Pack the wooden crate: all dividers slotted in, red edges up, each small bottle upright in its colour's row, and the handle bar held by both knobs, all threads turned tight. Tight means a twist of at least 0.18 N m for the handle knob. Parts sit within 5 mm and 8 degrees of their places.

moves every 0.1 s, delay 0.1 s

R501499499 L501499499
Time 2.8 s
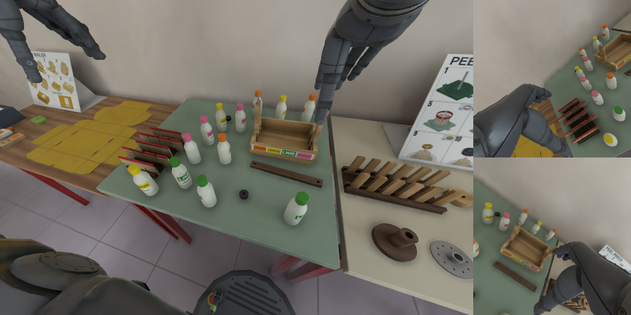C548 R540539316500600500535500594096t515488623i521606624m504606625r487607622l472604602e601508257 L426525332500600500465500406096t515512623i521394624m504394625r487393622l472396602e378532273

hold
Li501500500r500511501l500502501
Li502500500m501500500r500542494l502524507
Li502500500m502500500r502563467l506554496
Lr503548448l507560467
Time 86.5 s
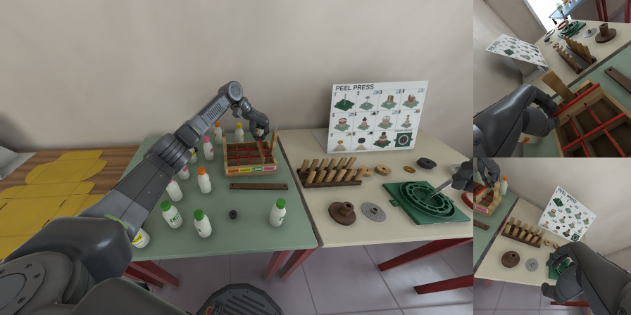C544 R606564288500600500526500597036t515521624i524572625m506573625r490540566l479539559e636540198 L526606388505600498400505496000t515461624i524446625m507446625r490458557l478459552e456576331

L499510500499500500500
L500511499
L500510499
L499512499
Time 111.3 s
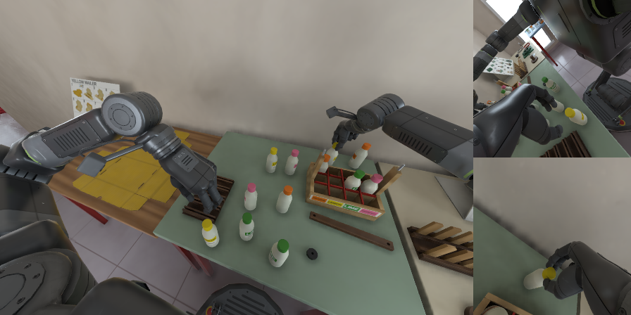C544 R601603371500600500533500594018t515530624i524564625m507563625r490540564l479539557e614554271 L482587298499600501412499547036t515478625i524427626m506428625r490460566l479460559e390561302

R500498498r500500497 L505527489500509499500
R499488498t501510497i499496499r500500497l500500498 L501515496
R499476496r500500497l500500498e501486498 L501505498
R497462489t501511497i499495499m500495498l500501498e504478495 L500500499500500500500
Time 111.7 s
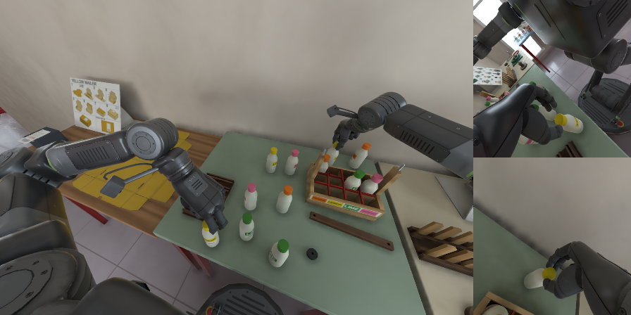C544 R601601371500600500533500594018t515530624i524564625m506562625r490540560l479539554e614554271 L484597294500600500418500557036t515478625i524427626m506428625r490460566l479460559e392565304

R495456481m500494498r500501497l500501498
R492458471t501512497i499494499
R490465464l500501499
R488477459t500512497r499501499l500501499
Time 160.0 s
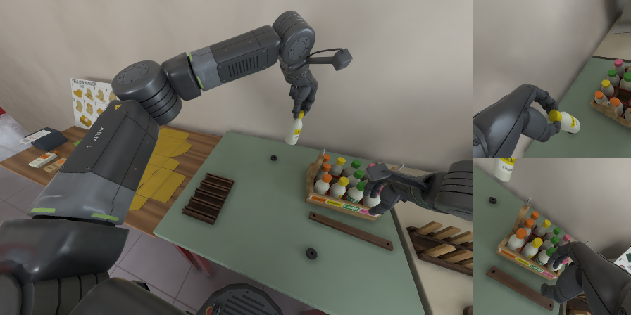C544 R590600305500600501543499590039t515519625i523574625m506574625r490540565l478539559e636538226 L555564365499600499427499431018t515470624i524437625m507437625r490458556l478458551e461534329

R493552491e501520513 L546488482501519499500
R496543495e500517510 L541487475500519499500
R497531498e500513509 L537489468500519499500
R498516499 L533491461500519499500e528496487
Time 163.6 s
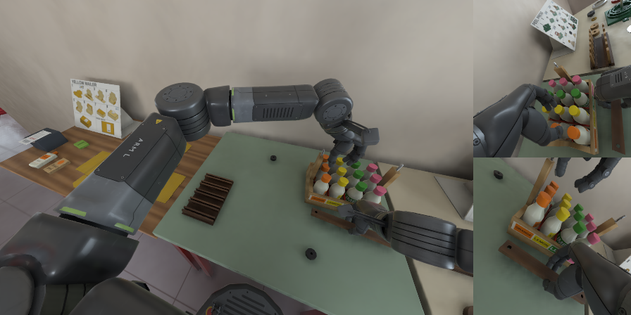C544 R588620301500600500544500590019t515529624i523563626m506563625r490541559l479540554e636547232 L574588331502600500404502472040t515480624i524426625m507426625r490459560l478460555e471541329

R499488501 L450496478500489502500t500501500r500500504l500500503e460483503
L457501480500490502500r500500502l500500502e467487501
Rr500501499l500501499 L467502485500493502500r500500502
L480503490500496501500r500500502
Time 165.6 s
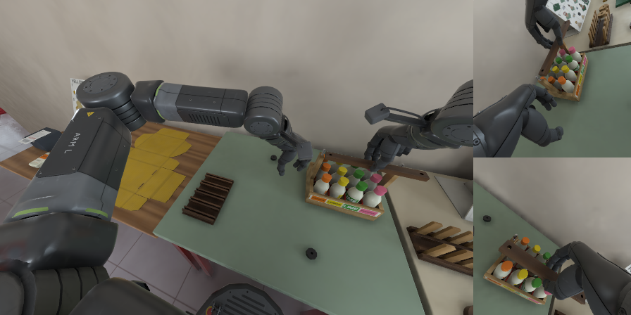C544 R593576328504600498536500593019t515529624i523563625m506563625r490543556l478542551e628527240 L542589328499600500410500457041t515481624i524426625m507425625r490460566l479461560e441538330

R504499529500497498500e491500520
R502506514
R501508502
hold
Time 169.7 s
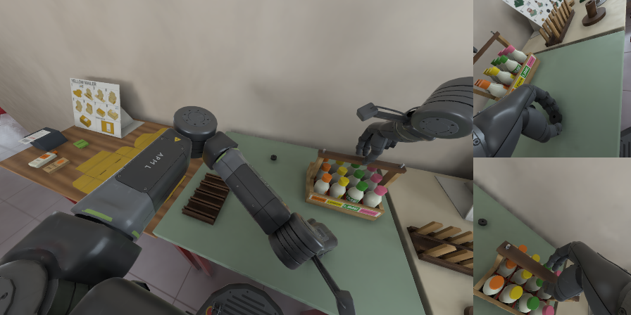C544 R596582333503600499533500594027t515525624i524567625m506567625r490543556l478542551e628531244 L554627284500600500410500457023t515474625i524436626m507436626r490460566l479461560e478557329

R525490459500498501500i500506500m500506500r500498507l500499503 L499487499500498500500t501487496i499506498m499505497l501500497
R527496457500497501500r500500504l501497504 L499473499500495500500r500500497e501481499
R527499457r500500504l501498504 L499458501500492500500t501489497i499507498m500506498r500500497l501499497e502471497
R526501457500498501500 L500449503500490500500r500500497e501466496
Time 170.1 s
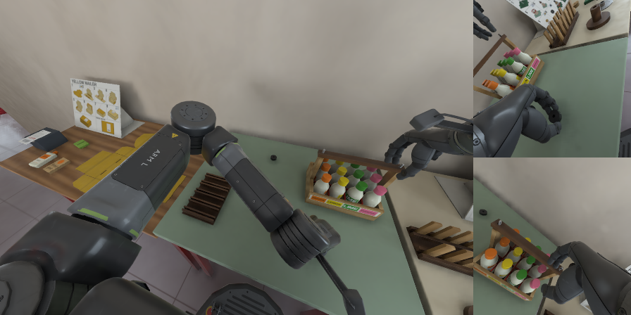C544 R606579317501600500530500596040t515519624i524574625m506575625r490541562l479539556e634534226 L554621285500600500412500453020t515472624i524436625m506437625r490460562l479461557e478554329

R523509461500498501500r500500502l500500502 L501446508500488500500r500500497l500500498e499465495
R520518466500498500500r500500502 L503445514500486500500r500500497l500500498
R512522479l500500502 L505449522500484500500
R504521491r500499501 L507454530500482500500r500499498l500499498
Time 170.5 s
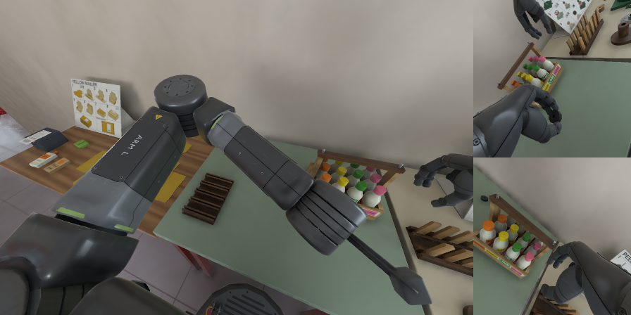C543 R616584302500600501527499596041t515519624i524575625m506575625r490541565l479538559e638544207 L555599289500600500422500438020t515472624i524436625m506437625r491460559l479460553e477540328

R500513498 L509461538500482500500
L511467543500482500500
L512474547500481500500r499499499l500499499e502488495
L514480549500481500500e506489494
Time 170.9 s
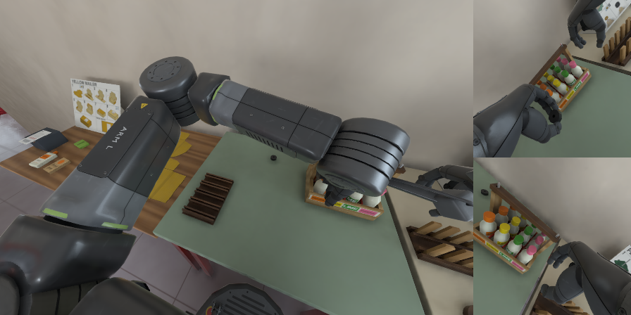C543 R616589301500600500527500596041t515519624i524575625m506575625r490540566l478539560e638547204 L560583305500600500441500420020t515472624i524436625m506437625r491459557l479459552e476532326

L514485551501482500500
L514486552501482500500r500498499
L514488552501482500500
L513490550501483500500
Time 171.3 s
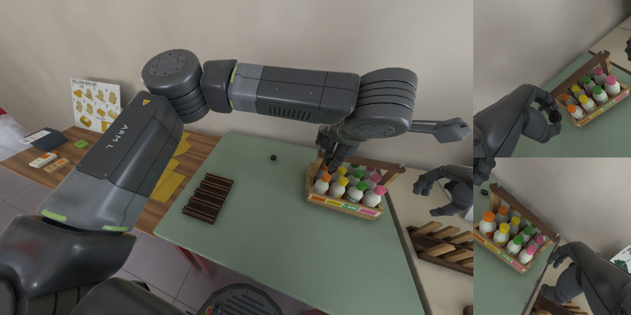C544 R617589301500600500527500596041t515519624i524575625m506575625r490540566l478539560e638547204 L567576329499600499467499406020t515472624i524436625m506437625r490457556l478459551e480529323

L511496544501484499500
L508503534501486499500
L504508518501491500500e512503495
L501509506501496500500
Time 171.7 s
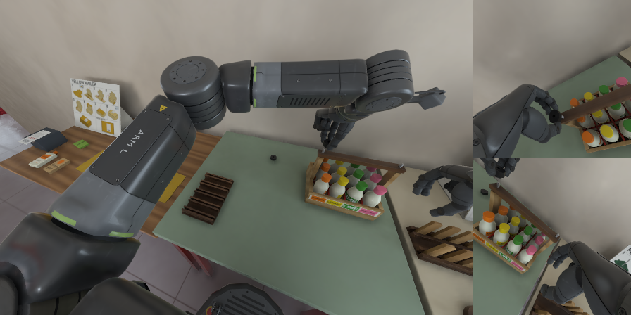C544 R616589301500600500527500596041t515519624i524575625m506575625r490540566l478539560e638547204 L570577343500600499485499401020t515472624i524436625m506437625r490457556l478459551e486531321

L499505499
hold
hold
L499499500
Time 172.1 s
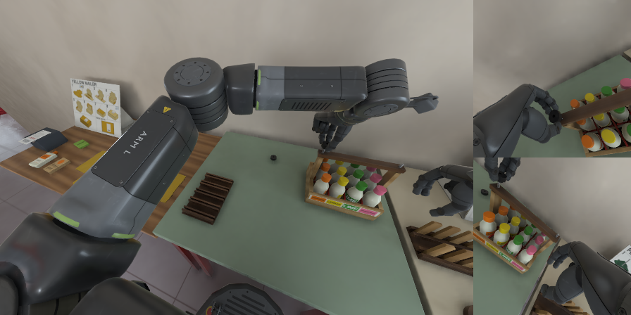C544 R616589301500600500527500596041t515519624i524575625m506575625r490540566l478539560e638547204 L571579344500600500486500401020t515472624i524436625m506437625r490457556l478459551e487532321

hold
L499501499
L498503499
L498504500
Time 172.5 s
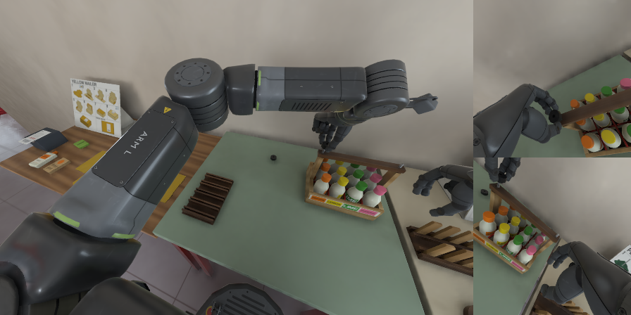C544 R616589301500600500527500596041t515519624i524575625m506575625r490540566l478539560e638547204 L571580344500600500486500401020t515472624i524436625m506437625r490457556l478459551e487532321

L498503500e501507502
L499503500t500489497e502512503
L499503499e503510502
Le501506501
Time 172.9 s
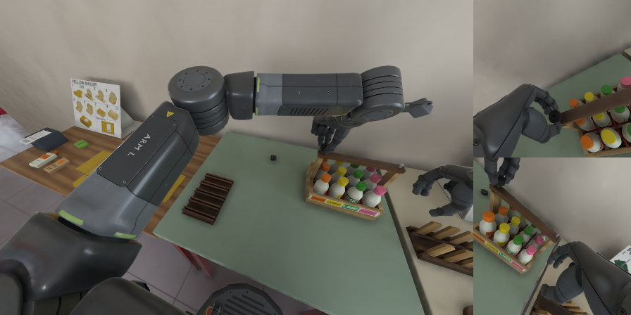C543 R616589301500600500527500596041t515519624i524575625m506575625r490540566l478539560e638547204 L571582344500600500486500401020t515472624i524436625m506437625r490457556l478459551e487536322

hold
hold
hold
L498500500t500492499i499505499m500504499
Lt500497500i500502500m500502500
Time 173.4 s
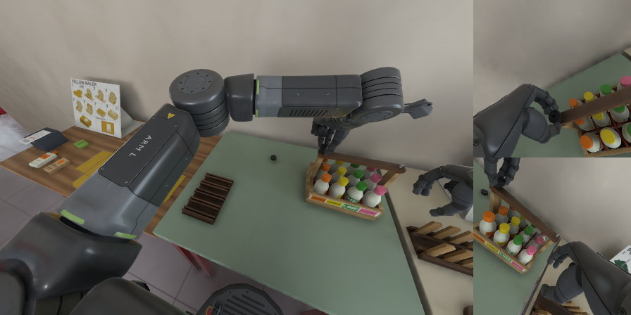C544 R616589301500600500527500596041t515519624i524575625m506575625r490540566l478539560e638547204 L571582344500600500486500401020t514472624i524436625m506437625r490457556l478459551e487536322

Lt500501500i500499500m500499500
L498496499i500498500
L496487496t500501499m500498499
L491479491t501497500i499502500m500502500r500503510l501502508
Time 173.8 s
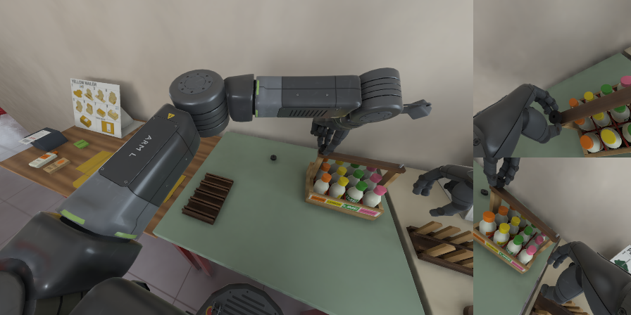C544 R616589301500600500527500596041t515519624i524575625m506575625r490540566l478539560e638547204 L570581344500600500486500401024t514474624i524435625m506435625r490457556l478459551e487536322

L479484480t501492499i499504499m500504499r500503509
R498497500 L467495469t502488498i499506498m500506498r500501504l500501503
R497487502500499500500 L460506463t501487497i499507498m500506498r500500497l500500498e473496509
R495477507 L459510462t501488497r500500497e473497508
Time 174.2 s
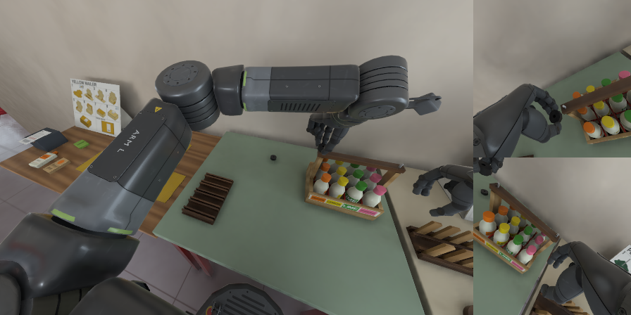C544 R616588301500600500527500596041t515519624i524575625m506575625r490540566l478539560e638546204 L561577335500600501486501401021t515472624i524436625m506437625r490460563l479461557e477533325

R488475521500497500500 L459512462r500500497l501499498e477498506
R481480536500495500500e496475538 L460512462r500500497l501499498e479489502
R476488546500494500500 L460513463l500499498e481484499
R475495548500494500500 L462513465r500499497l500500498e484480496
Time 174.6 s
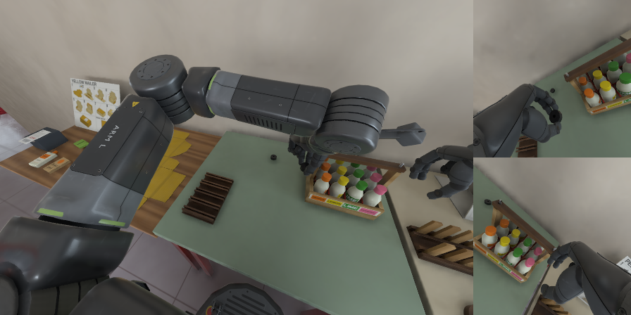C543 R611579312500600500522500598041t515519624i524575625m506575625r490540566l478539560e636537218 L545582319501600501486501401020t515472624i524436625m506437625r490460559l479460554e468529327

R473499548500494500500 L471515472e492487496
R472499547501494500500 L481513482l500499498
R470499547501493500500 L490508491
R468500545501493500500 L496503496r499499499
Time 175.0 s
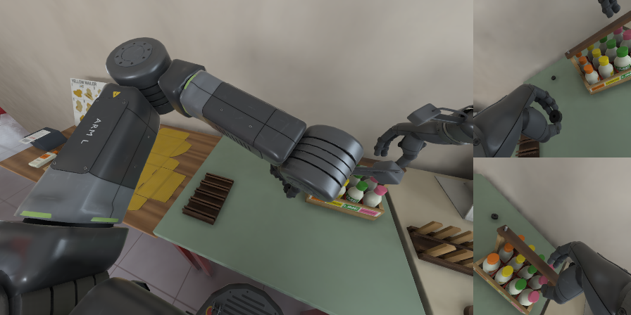C544 R602579329500600499514501599041t515519624i524575625m506575625r490540566l478539560e632533234 L536587310500600501486501401020t515472624i524436625m506437625r490459557l479459552e466526326

R466499544501493500500e477494545
R464498542501494500500e474493543
R462498539501494500500 Lt500489497i499506499r500499499
R461499538501493500500
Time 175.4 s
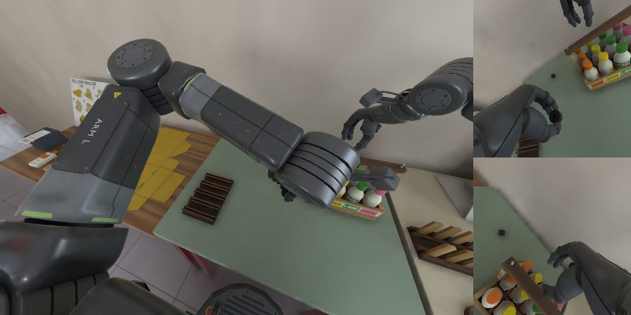C544 R589579348499600499505501600041t515519624i524575625m506575625r490540566l478539560e623530253 L535588309500600500486500401020t515472624i524436625m506437625r490458556l478459551e466526325

R458499537501493499500
R457499534501494499500
R454500532501494500500e463502534
R454502530501494500500
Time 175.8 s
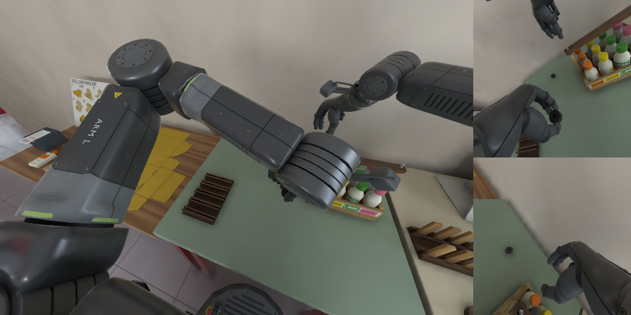C544 R572579363500600500495500600041t515519624i524575625m506575625r490540566l478539560e610532269 L535588309500600500486500401020t514472624i524436626m506437625r490458556l478459551e466526325

R456510527501494500500
R458519525500494500500
R465531522500495500500
R472540517501496500500e475523517
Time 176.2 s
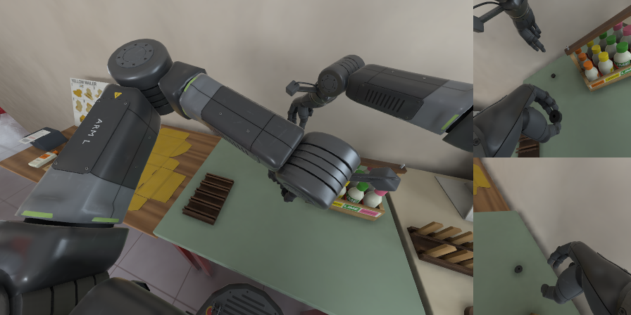C544 R552585376500600499485501599041t515519624i524575625m506575625r490540566l478539560e591538284 L535588309500600500486500401020t514472624i524436626m506437625r490458556l478459551e466526325

R481548511e483524512
R487550507501499500500e488528509
R494551503e493529506
R497551500e495529505 L500499499
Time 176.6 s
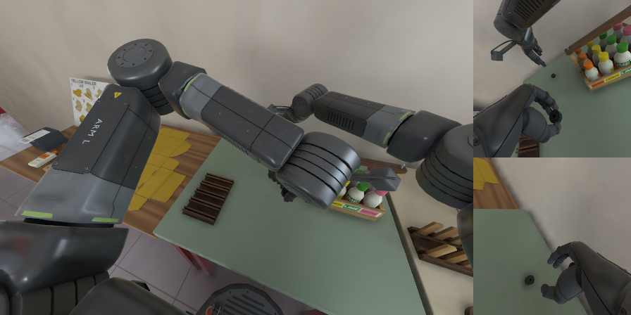C544 R545605381500600499482501598041t515519624i524575625m506575625r490540566l478539560e585549288 L535588308500600500486500401020t514472624i524436626m506437625r490458556l478459551e466526325

R500542499e497522502
R500530499
R500513499
R499504498
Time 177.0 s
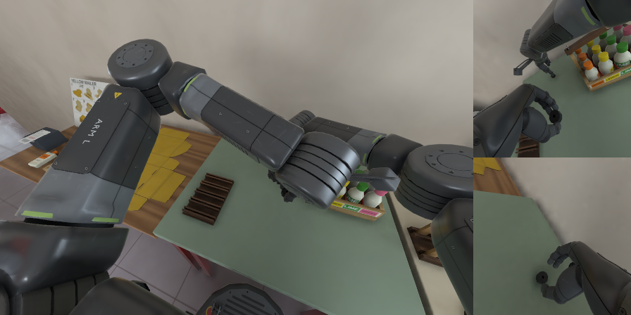C544 R544621381500600500482500598041t515519624i524575625m506575625r490540566l478539560e584556289 L535588308500600500486500401020t514472624i524436626m506437625r490458556l478459551e466526325

hold
hold
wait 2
R501499499
L501499499
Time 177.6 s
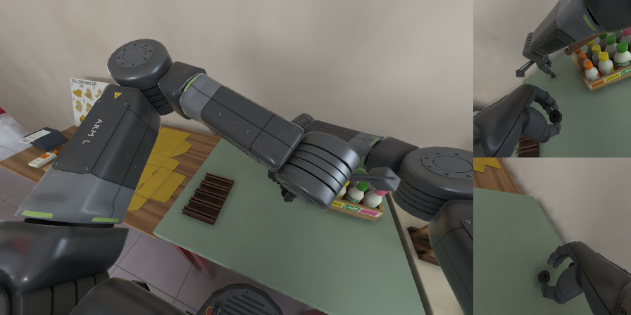C544 R544622381500600500482500598041t515519624i524575625m506575625r490540566l478539560e584556289 L535588309500600500486500401020t514472624i524436626m506437625r490458556l478459551e466526325

R501499499
hold
hold
R500499498500499500500
R500502498
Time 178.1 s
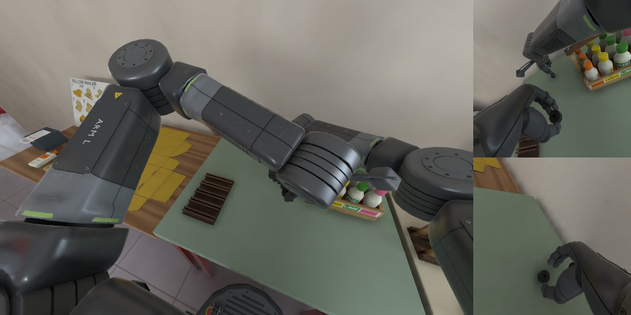C544 R545622381500600500482500598041t515519624i524575625m506575625r490540566l478539560e585557289 L535588309500600500486500401020t514472624i524436626m506437625r490458556l478459551e467526325

R500507499
R500511499t500505500i500495500m500495500 Lt502489497r500499500
R499513499
R499510499t500505500i500495500m500495500
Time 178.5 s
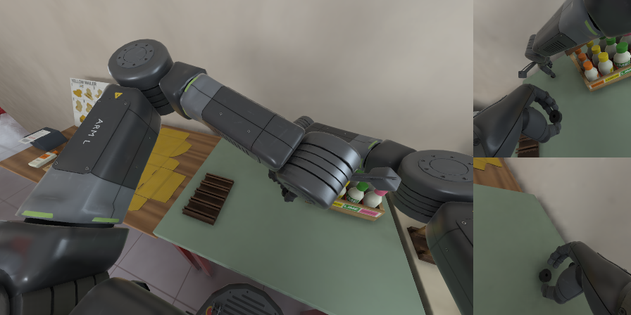C544 R545625381500600500481500598038t515520624i524573625m506573625r490540566l478539560e584558289 L535588309500600500486500401020t514472624i524436626m506437625r490457556l478459551e467526325

R499504499t500504500i500495500m500495500
Rt500504500i500495500m500495500
Rt500504500i500495500m500495500
Rt500504500i500494500m500495500
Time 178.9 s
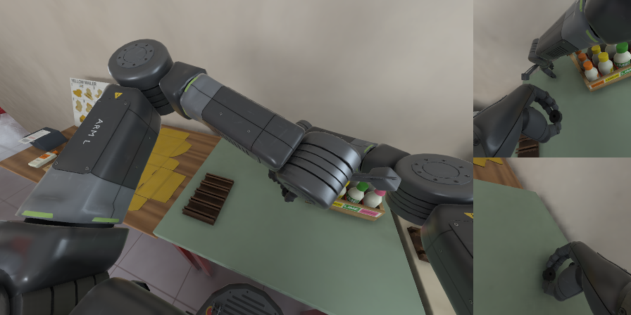C544 R545627381500600500481500598025t515526624i524566626m506566625r490540566l478539560e584560289 L535588309500600500486500401020t515472624i524436626m506437625r490457556l478459551e467526325

Rt500501500i500499500m500499500
Rt501505499i499498499m500498499l500501499
Rt501510497i499497498m500497498r500500497l501501498
R500492499t501512496i499495498m500495497l501501497
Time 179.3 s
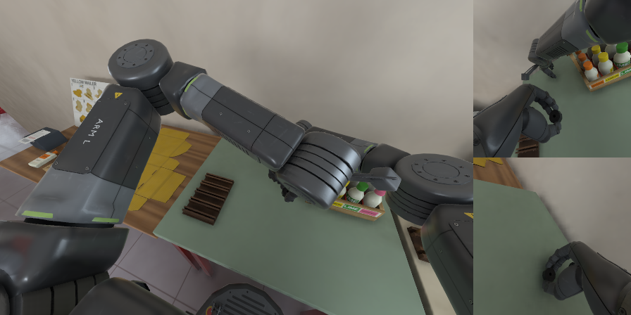C544 R545627381500600500481500598022t515527625i524564626m506564626r490540566l478539559e584560289 L535588309500600500486500401020t515472624i524436626m506437625r490457556l478459551e467526325

R500479499t501511497m500495498r500500497
R501463498i499493499m500494498r500500497l500500498e505478498
R502450497l500500498e506471497
R506443495r500500497l500500498e510469493
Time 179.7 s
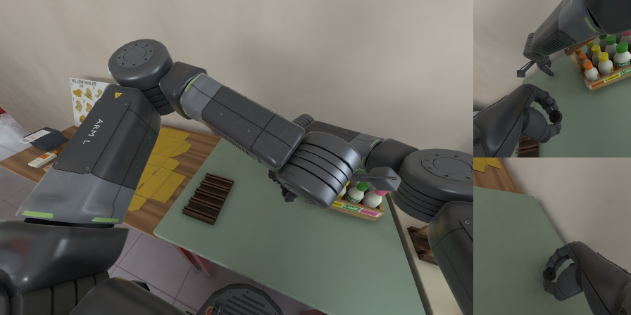C544 R545618381500600500481500598021t515528624i524564626m506564625r491540561l479540556e586552288 L535588309500600500486500401020t515472624i524436626m506437625r490457556l478459551e467526325

R510443491500499500500e514471491
R517446485500497500500r499500497l500501498e522473486
R525452480500495500500e528478483
R533458475500495500500e535481477
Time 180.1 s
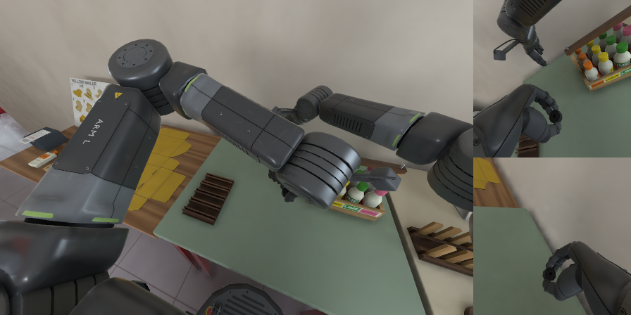C544 R550595377500600500479500598020t515528624i524564626m506564625r490540558l478541553e595541282 L535588309500600500486500401020t515472624i524436626m506437625r490457556l478459551e467526325

R539467471499494500500r500501499l500501498e537487473
R542476468499493500500e540494469
R545482466499492500500e539498468
R546487465500492501500r500501499e539503465
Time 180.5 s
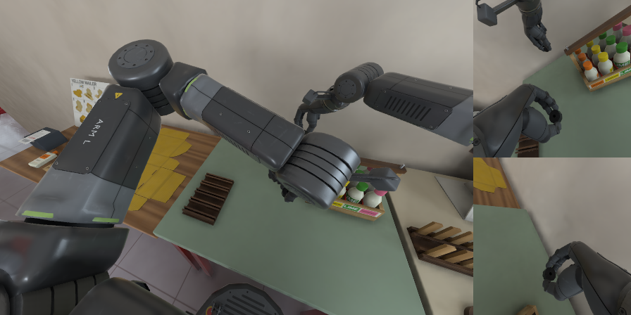C544 R566583365500600501470500595020t515528624i524564626m506564625r490541557l478542551e611537270 L535588309500600500486500401020t515472624i524436626m506437625r490457556l478459551e466526325

R546491464499493500500e535504464
R546492464499493500500e532506463
R545492465499492500500r500502499e527506465
R545492466500492500500 Lt500489497
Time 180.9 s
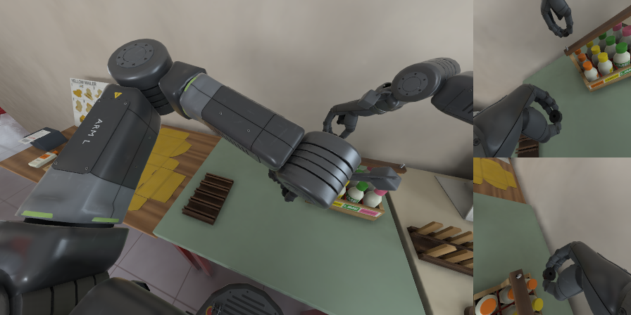C544 R585579351500600500460500592020t515528624i524564626m506564625r490542556l478542551e624539255 L535588309500600500486500401020t515472624i524436626m506437625r490457556l478459551e466526325

R545492465499492500500
R546491465499492500500
R545491465499493500500
R542495467500493500500e512506471
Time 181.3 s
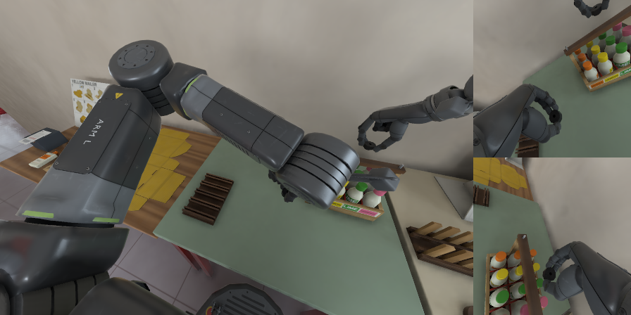C543 R602576339500600500451500587020t515528624i524564626m506564625r490543556l478542551e631542244 L535589309500600500486500401020t514472624i524436626m506437625r490457556l478459551e466526326

R537500471500494500500e510507475
R526506480499495500500e506507484
R511509490e503505493
R501508498
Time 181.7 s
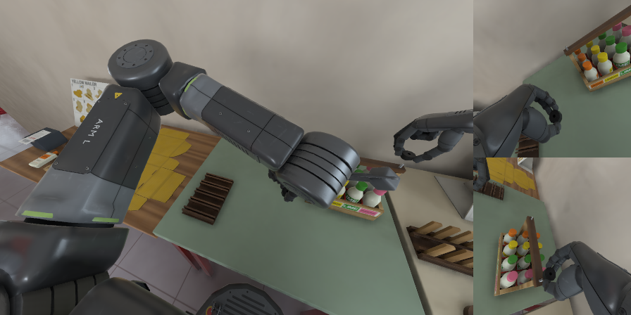C543 R618577327499600500443499582020t515528624i524564626m506564625r490543556l478542551e635545233 L535588309500600500486500401020t514472624i524436626m506437625r490457556l478459551e466526326

R498503500
hold
hold
hold
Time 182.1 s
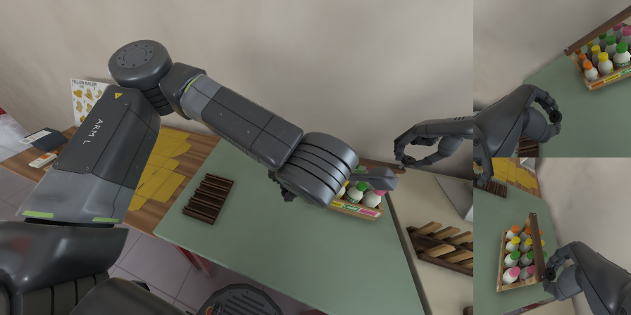C544 R618579327500600500443500582020t515528624i524564626m506564625r490543556l478542551e635546233 L535589309500600500486500401020t514472624i524436626m506437625r490457556l478459551e466526326

L499499499
hold
R497499500
hold
hold
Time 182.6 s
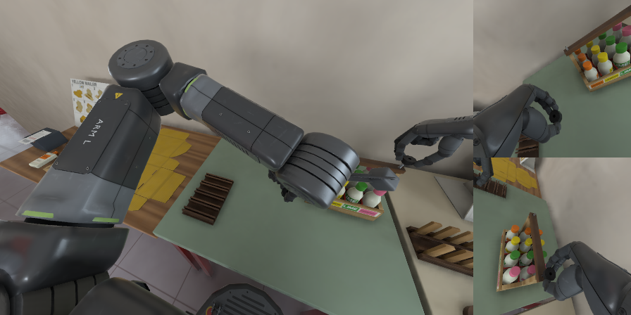C543 R618579327500600500443500582020t515528624i524564626m506564625r490543556l478542551e635546233 L535589309500600500486500401020t514472624i524436626m506437625r490457556l478459551e466526326

hold
R499500499
R499502499
R499504500
R499504500
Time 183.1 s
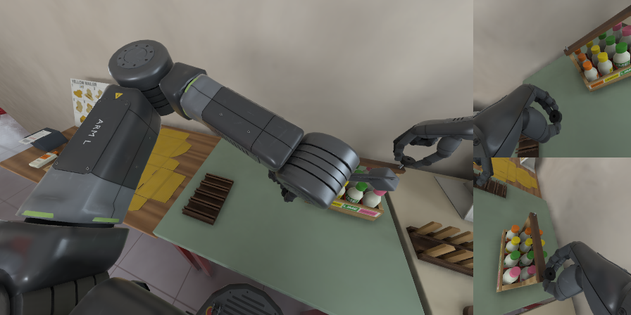C543 R618580327500600500443500582020t515528624i524564626m506564625r490543556l478542551e635546233 L535589309500600500486500401020t514472624i524436626m506437625r490457556l478459551e466526326

R498503499t500511498m500496499
R498503499
hold
hold
